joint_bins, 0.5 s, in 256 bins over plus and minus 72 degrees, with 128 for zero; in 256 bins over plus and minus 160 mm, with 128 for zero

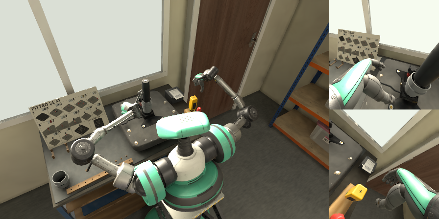R joints 71 80 -22 112 -110 95 -154, 498 -418 1051, 2 -14 -99, 99 -13 4, 55, tips 15 12 125, 21 82 126, 4 82 126, -13 83 122, -28 85 109. L joints 134 42 -104 119 63 -71 132, 572 43 1016, 36 -50 -79, -82 -58 0, 87, tips 15 4 124, 24 -98 125, 7 -98 126, -10 -39 63, -21 -38 57. Torso joints 152. Base. Camera -298 363 1914, 60 -38 -71, -52 -85 2

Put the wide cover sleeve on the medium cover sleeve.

128 128 128 128 128 128 128 148 128 128 128 128 128 128 128 128 128 128 128 128 128 128 128 133 171 124 148 129 132 106 231 128 128 128 128 128 128 127 128 128 128 127 130 127 127 129 127 128 128 128
